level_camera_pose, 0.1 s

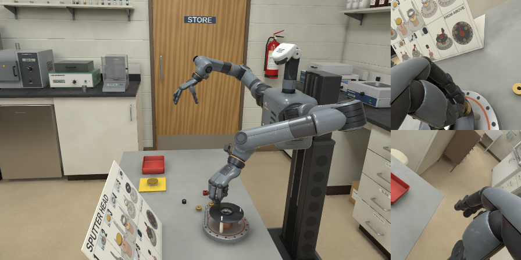R -46 391 1619, -1 100 1, -99 -1 -10, 96, tips 17 -13 122, 29 106 123, 6 107 125, -18 107 121. L 92 584 931, -2 100 0, 78 1 62, 0, tips 17 -42 122, 24 -55 123, 6 -57 124, -13 -40 67. Base. Camera 681, 1 33 95, 100 -2 0
R489598655499600501401499490096t500500500i500500500m500500500r500500500 L523646483498600500578501562000t500500500i500500500m500500500r500500500 B500500500

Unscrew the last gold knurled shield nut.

R488598654499600501401500490096 L523648483499600501547499588010t500510503i500495502m500499500
